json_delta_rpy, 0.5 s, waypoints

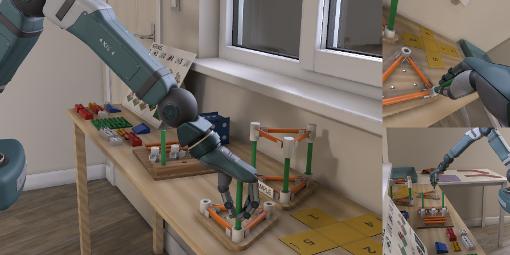R 582 -311 823, 3 -1 -100, 84 -54 3, 2, tips 15 38 124, 24 56 126, 6 55 125. Base. Camera 285 -1147 1248, 23 93 -28, 97 -23 0

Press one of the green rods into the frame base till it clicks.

{"arm": {"position": {"x": 0.5, "y": -0.2, "z": -28.1}, "grip": 0.00, "thumb": {"thumb_x": 1.0, "thumb_y": 9.6, "thumb_z": -3.1}, "index": {"index_x": -0.8, "index_y": -6.0, "index_z": -2.3}, "middle": {"middle_x": -0.1, "middle_y": -4.7, "middle_z": -2.1}}, "base": {"forward": -0.1, "left": 0.0, "turn_left": 0.0}}
